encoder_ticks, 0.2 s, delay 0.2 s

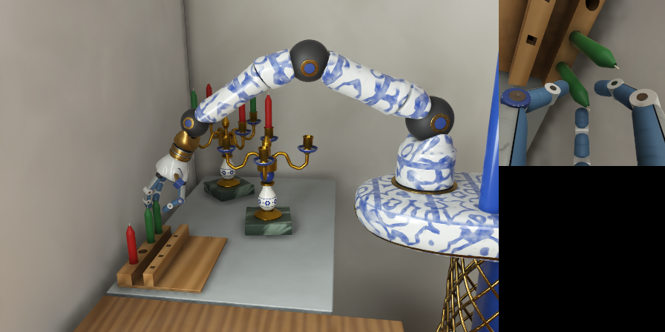R joints -19 58 -19 69 31 29 -12, 756 99 926, 47 7 -88, 88 -1 47, 36, tips 0 -26 146, 22 13 147, -23 13 146. Torso joints 587. Base. Camera 258 1178 1395, 21 -93 -30, -98 -21 -3
1834,2703,1827,2838,2402,2377,1912,36,0,-26,146,22,13,147,-23,13,146,587,0,0,2048

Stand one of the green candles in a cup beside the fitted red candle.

1840,2717,1838,2841,2405,2357,1905,35,0,-26,146,21,12,147,-22,13,146,587,0,0,2048
